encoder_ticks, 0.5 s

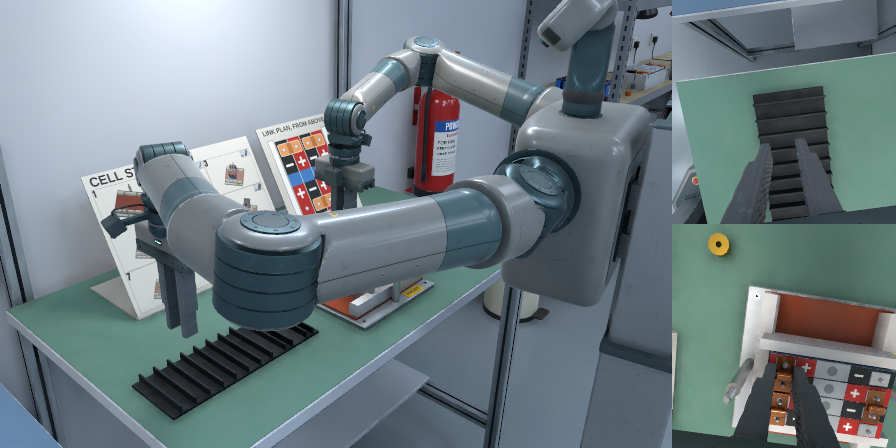R joints 105 13 -103 110 -79 76 12, 498 25 957, 0 0 -100, -99 15 0, 20. L joints 117 76 -113 109 -83 91 -66, 504 499 978, 0 0 -100, 99 -14 0, 28. Torso joints 668. Base. Camera -142 1063 1510, 49 -77 -40, -84 -54 1
3248,2200,879,3296,1152,2918,2182,20,3374,2908,762,3284,1103,3078,1294,28,668,0,0,2048

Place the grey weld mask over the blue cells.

3251,2201,882,3295,1157,2922,2180,35,3374,2908,762,3284,1103,3078,1294,28,668,0,0,2048
